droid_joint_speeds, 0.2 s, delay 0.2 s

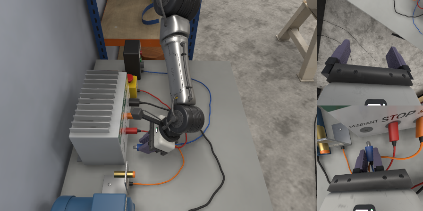R joints -14 38 -14 85 -4 -74 -66, 273 -543 947, 0 -62 -79, -100 0 0, 18. L joints 71 17 -80 103 -111 79 11, 479 -54 1308, 11 -30 -95, -95 -32 -1, 94. Torso joints 694. Camera 623 -511 1569, -63 1 -78, 0 100 1

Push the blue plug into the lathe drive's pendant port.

[0.01, 0.06, 0.04, -0.10, 0.08, 0.10, -0.04, 1.00, 0.00, 0.00, 0.00, 0.00, 0.00, 0.00, 0.00, 0.00, 0.000]
